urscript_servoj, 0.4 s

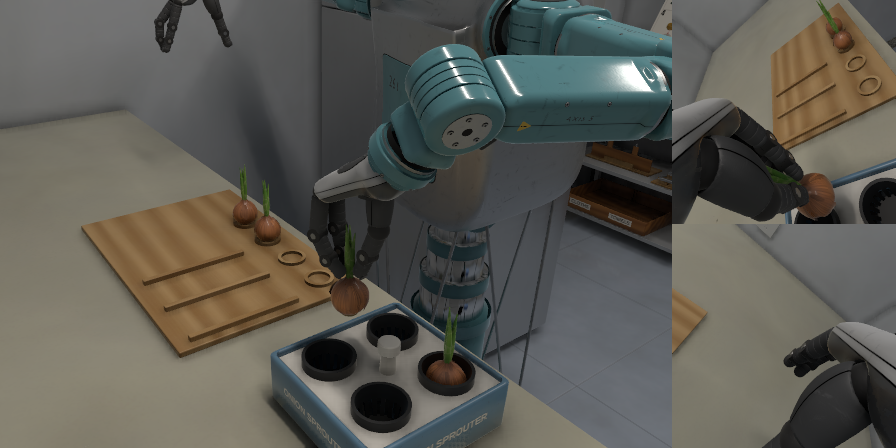R joints 111 70 -77 130 77 -88 59, 442 -275 1114, 0 0 -100, 100 0 0, 96, tips 15 -12 123, 21 106 124, 4 106 125. L joints 95 83 -84 90 120 -71 -57, 457 428 1011, 1 0 -100, -50 87 -1, 4, tips 15 -36 125, 21 -55 126, 4 -54 126. Torso joints 290. Base. Camera 716 949 1345, -38 -81 -44, -91 42 1
servoj([1.9355, 1.2233, -1.3450, 2.2705, 1.3525, -1.5296, 1.0356]) # right
rq_move(0) # right
set_thumb([0.015, -0.012, 0.123]) # right
set_index([0.021, 0.106, 0.124]) # right
set_middle([0.004, 0.106, 0.125]) # right
servoj([1.6623, 1.4425, -1.4597, 1.5779, 2.0953, -1.2412, -0.9870]) # left
rq_move(245) # left
set_thumb([0.015, -0.036, 0.125]) # left
set_index([0.021, -0.055, 0.126]) # left
set_middle([0.004, -0.054, 0.126]) # left
set_torso([0.290])
set_base([0.000, 0.000, 0.0000])

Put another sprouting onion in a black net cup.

servoj([1.9379, 1.2230, -1.3435, 2.2696, 1.3551, -1.5319, 1.0345]) # right
servoj([1.6570, 1.3769, -1.4546, 1.1859, 2.1431, -1.3838, -1.2315]) # left
rq_move(255) # left
set_thumb([0.015, -0.041, 0.124]) # left
set_index([0.020, -0.051, 0.125]) # left
set_middle([0.005, -0.052, 0.125]) # left
set_torso([0.289])
set_base([0.000, 0.000, 0.0001])
